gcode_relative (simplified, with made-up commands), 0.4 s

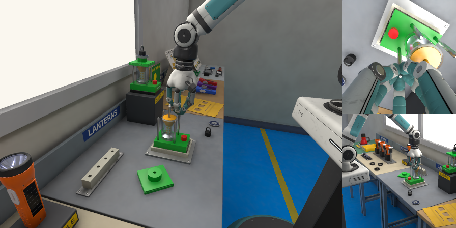R 551 -71 152, 1 -1 -100, 85 -53 1, 4, tips 0 -8 147, 10 -3 147, 7 9 147, -6 9 147, -8 -2 149. Camera 492 548 428, 13 -89 -43, -98 -17 5

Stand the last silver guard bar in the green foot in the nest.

G91 G1 X-0.1 Y0.3 Z-6.0 A0.0 B0.0 C0.0 S0.0
